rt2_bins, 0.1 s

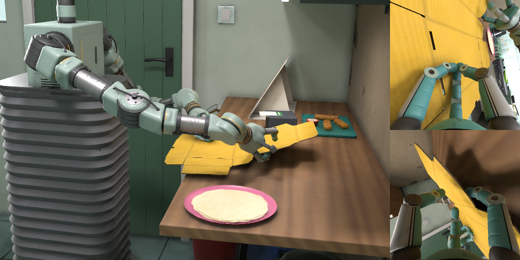R 742 -106 73, 42 81 -41, -74 4 -68, 45, tips 0 -30 147, 28 14 146, -26 15 147. L 524 93 15, 52 -72 -46, 26 -38 89, 0, tips 0 11 148, 6 1 145, -6 1 146. Base. Camera 808 -1656 558, -18 94 -28, 98 20 2

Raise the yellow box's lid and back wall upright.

0 122 129 134 123 113 138 201 128 128 128 127 129 129 128 128 128 128 128 128 128 128 128 255 128 128 128 128 128 128 128 128 128 128 128 128
